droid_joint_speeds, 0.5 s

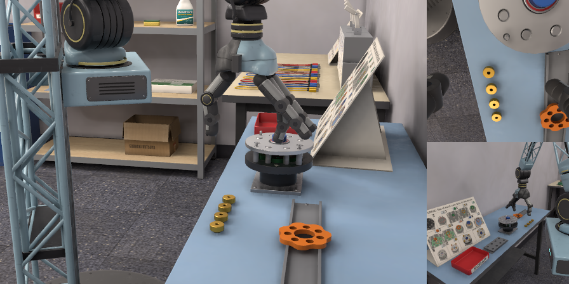R joints 57 18 0 129 0 32 -23, 320 -409 143, 0 -1 -100, 82 -57 0, 113, tips 0 -69 176, 30 122 160, 0 67 178, -30 125 157. Torso joints 484. Camera 20 -1410 426, 22 93 -28, 97 -23 0

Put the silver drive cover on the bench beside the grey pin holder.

[-0.14, -0.01, 0.09, -0.02, -0.05, 0.03, -0.03, 0.00, 0.000, -0.036, 0.000, 0.000, 0.000, 0.000, 0.000, 0.036, 0.000, 0.000, 0.000, 0.000, 0.000]
